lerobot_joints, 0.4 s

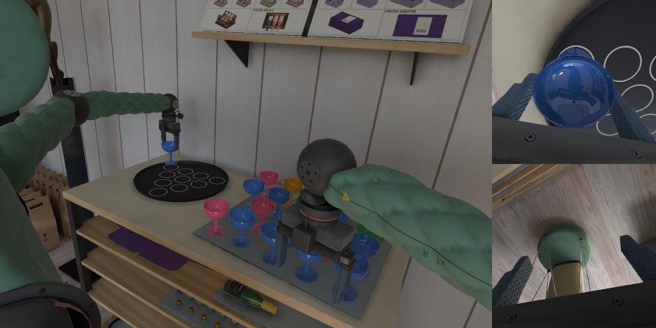R joints 96 60 -79 141 -76 98 -97, 482 -204 235, 0 0 -100, 0 -100 0, 110. L joints 102 57 -116 44 106 -83 -11, 874 838 121, 0 -1 -100, 6 -100 1, 88. Torso joints 645. Base. Camera 81 -407 611, 68 63 -37, 69 -72 6
{"right_j1.pos": 95.5, "right_j2.pos": 59.6, "right_j3.pos": -78.8, "right_j4.pos": 141.0, "right_j5.pos": -76.1, "right_j6.pos": 97.7, "right_j7.pos": -97.4, "right_grip.pos": 100, "left_j1.pos": 101.6, "left_j2.pos": 56.6, "left_j3.pos": -115.7, "left_j4.pos": 44.2, "left_j5.pos": 106.2, "left_j6.pos": -83.4, "left_j7.pos": -11.4, "left_grip.pos": 80, "t1.pos": 644.5, "forward.pos": 0.0, "left.pos": 0.0, "turn_left.pos": 0.0}

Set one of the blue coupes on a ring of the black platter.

{"right_j1.pos": 95.5, "right_j2.pos": 59.6, "right_j3.pos": -78.8, "right_j4.pos": 141.0, "right_j5.pos": -76.1, "right_j6.pos": 97.7, "right_j7.pos": -97.4, "right_grip.pos": 100, "left_j1.pos": 100.6, "left_j2.pos": 56.9, "left_j3.pos": -115.3, "left_j4.pos": 44.7, "left_j5.pos": 105.9, "left_j6.pos": -82.3, "left_j7.pos": -11.2, "left_grip.pos": 76, "t1.pos": 644.5, "forward.pos": -0.1, "left.pos": 0.0, "turn_left.pos": 0.0}
